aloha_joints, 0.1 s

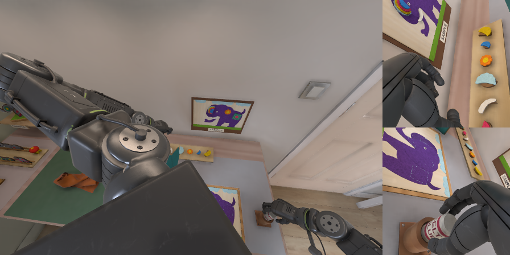R joints 71 25 -113 84 114 -36 -69, 417 -10 94, 0 0 -100, -30 96 0, 36, tips 13 15 105, 20 64 105, 5 63 105, -9 34 55, -18 32 50. L joints 67 123 -122 116 107 -1 -38, 195 520 169, 0 7 -100, -100 3 0, 24, tips 13 -14 91, 13 -64 91, 5 -37 62, -8 -33 56, -18 -32 50. Torso joints 835. Base. Head 59 49. Camera 90 68 743, 34 56 -75, 86 -52 0
[1.163, 2.155, -2.137, 2.029, 1.863, -0.012, -0.661, 0.30, 0.013, -0.014, 0.091, 0.013, -0.064, 0.091, 0.005, -0.037, 0.062, -0.008, -0.033, 0.056, -0.018, -0.032, 0.050, 1.231, 0.437, -1.964, 1.469, 1.996, -0.622, -1.207, 0.45, 0.013, 0.015, 0.105, 0.020, 0.064, 0.105, 0.005, 0.063, 0.105, -0.009, 0.034, 0.055, -0.018, 0.032, 0.050, 0.835, 0.000, 0.000, 0.000, 1.030, 0.851]

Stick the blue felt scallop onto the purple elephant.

[1.053, 1.887, -2.160, 1.928, 1.848, 0.169, -0.581, 0.26, 0.013, -0.016, 0.090, 0.013, -0.060, 0.090, 0.005, -0.037, 0.061, -0.008, -0.034, 0.054, -0.018, -0.033, 0.049, 1.223, 0.434, -1.963, 1.462, 1.994, -0.621, -1.211, 0.35, 0.013, 0.019, 0.105, 0.020, 0.059, 0.105, 0.005, 0.058, 0.105, -0.009, 0.034, 0.055, -0.018, 0.032, 0.050, 0.835, 0.000, 0.000, 0.000, 1.029, 0.851]
